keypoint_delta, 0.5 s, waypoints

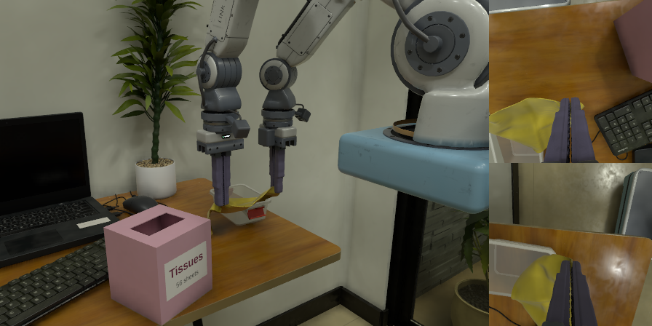R 70 293 843, 0 100 0, 57 0 -82, 2. L -45 281 737, 0 100 0, -82 0 -57, 2. Camera 1134, 0 27 96, 100 0 0

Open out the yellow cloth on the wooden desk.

R544558437502499496497499504 L543557437504500503497500498
